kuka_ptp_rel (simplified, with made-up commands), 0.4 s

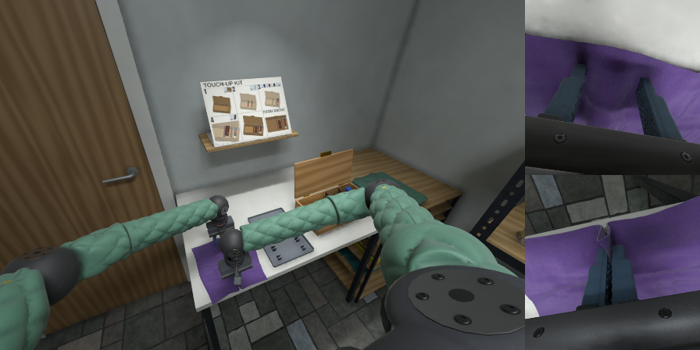R joints 55 56 -88 121 58 -77 78, 565 -242 23, 0 0 -100, 17 99 0, 3. L joints 73 -4 -103 65 78 -72 -117, 767 -281 14, 0 0 -100, -18 -98 0, 50. Torso joints 802. Base. Head -35 32. Camera 139 -58 782, 69 -48 -54, -57 -82 0

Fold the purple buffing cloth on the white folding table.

R: PTP_REL {A1 0.01, A2 -0.03, A3 0.01, A4 -0.08, A5 0.05, A6 0.01, A7 -0.06}
R: GRIP(5.7)
L: PTP_REL {A1 -0.29, A2 -0.08, A3 -0.06, A4 -0.38, A5 -0.09, A6 0.12, A7 -0.27}
L: GRIP(44.4)
